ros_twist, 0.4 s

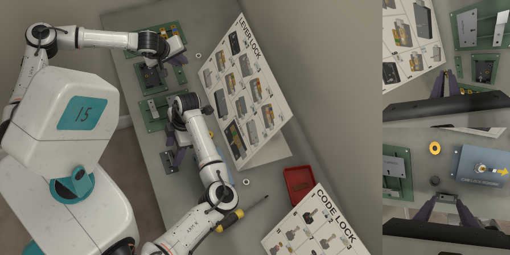R 424 97 52, -19 8 -98, -39 -92 0, 66. L 646 317 128, 54 7 -84, -79 41 -47, 12. Base. Camera -56 -583 1546, 33 41 -85, 76 -65 -1

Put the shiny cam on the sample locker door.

right_twist: {linear: {x: -0.006, y: 0.001, z: -0.026}, angular: {x: 0.00, y: 0.00, z: 0.00}}
right_gripper: {position: 0.066}
left_twist: {linear: {x: 0.000, y: 0.000, z: 0.000}, angular: {x: 0.00, y: 0.00, z: 0.00}}
left_gripper: {position: 0.000}
cmd_vel: {linear: {x: 0.000, y: 0.000}, angular: {z: 0.000}}
